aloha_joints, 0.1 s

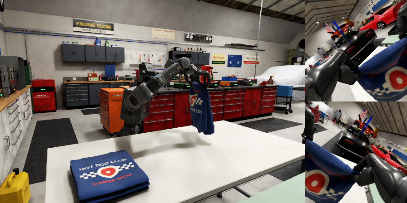R joints 132 57 -84 93 103 -61 16, 551 -214 1192, 29 29 -91, 81 43 40, 3, tips 16 34 124, 22 52 126, 4 53 125, -13 48 122, -27 49 109. L joints 145 10 -86 96 75 -102 98, 475 -29 1192, 41 2 -91, -88 -26 -40, 5, tips 17 -33 125, 21 -52 126, 4 -53 126, -13 -48 122, -27 -49 109. Torso joints 183. Base. Camera 515 -1481 1287, -23 96 -16, 97 24 1
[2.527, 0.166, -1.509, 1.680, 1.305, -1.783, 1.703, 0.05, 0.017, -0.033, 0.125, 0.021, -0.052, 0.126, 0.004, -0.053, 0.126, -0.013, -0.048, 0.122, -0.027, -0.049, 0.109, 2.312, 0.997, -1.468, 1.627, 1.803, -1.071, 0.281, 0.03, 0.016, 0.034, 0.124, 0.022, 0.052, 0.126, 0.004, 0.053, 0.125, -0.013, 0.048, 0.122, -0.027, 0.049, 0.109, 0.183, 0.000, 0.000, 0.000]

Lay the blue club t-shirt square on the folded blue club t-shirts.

[2.531, 0.204, -1.473, 1.735, 1.331, -1.784, 1.694, 0.00, 0.017, -0.052, 0.119, 0.020, -0.038, 0.121, 0.004, -0.047, 0.123, -0.013, -0.047, 0.122, -0.027, -0.049, 0.109, 2.356, 1.027, -1.467, 1.716, 1.760, -1.119, 0.394, 0.01, 0.019, 0.070, 0.107, 0.019, 0.029, 0.115, 0.005, 0.043, 0.120, -0.012, 0.047, 0.122, -0.027, 0.049, 0.109, 0.183, 0.000, 0.000, 0.000]
